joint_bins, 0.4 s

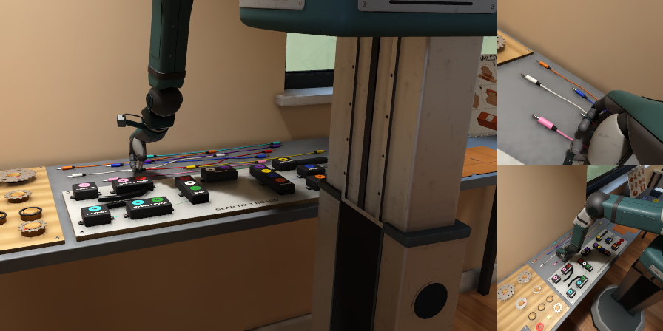R joints 74 87 80 -25 19, 243 -551 21, 20 1 -98, 1 -100 0, 7, tips 18 31 106, 18 63 108, 6 44 74. Torso joints 897. Base. Camera 401 660 426, -34 -89 -31, -94 35 2

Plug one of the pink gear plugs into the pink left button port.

121 133 119 131 130 20 128 128 128 128 128 128 128 128 128 128 128 128 128
